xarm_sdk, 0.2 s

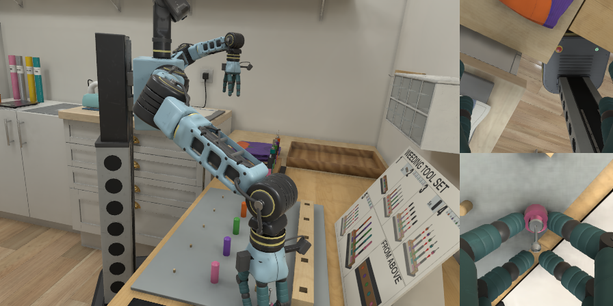R 220 -736 27, 0 0 -100, 21 -98 0, 14, tips 18 -16 130, 19 15 130, -19 10 128, -19 -10 128. L 363 267 300, 0 0 -100, 0 -100 0, 112, tips 19 66 131, 19 -66 131, -19 -66 131, -19 66 131. Base. Camera 39 -1192 466, 22 93 -29, 98 -21 6
right.set_servo_cartesian([219.5, -735.8, 27.1, 180.0, 0.0, 12.1])
right.set_gripper_position(109)
right.move_thumb(18.3, -15.5, 130.0)
right.move_index(18.6, 15.0, 130.3)
right.move_middle(-18.6, 9.6, 128.3)
right.move_ring(-18.6, -9.9, 128.3)
left.set_servo_cartesian([363.3, 266.5, 299.5, -180.0, 0.1, 0.0])
left.set_gripper_position(850)
left.move_thumb(18.6, 66.1, 131.0)
left.move_index(18.6, -66.1, 131.0)
left.move_middle(-18.6, -66.1, 131.0)
left.move_ring(-18.6, 66.1, 131.0)
base.move(0.0, 0.0, 0.0)

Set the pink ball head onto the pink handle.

right.set_servo_cartesian([219.1, -736.2, 45.3, 180.0, 0.0, 12.1])
right.set_gripper_position(2)
right.move_thumb(18.3, -8.4, 127.9)
right.move_index(18.6, 3.0, 126.3)
right.move_middle(-18.6, 5.1, 126.5)
right.move_ring(-18.6, -5.4, 126.5)
left.set_servo_cartesian([363.1, 266.7, 299.6, -180.0, 0.2, 0.0])
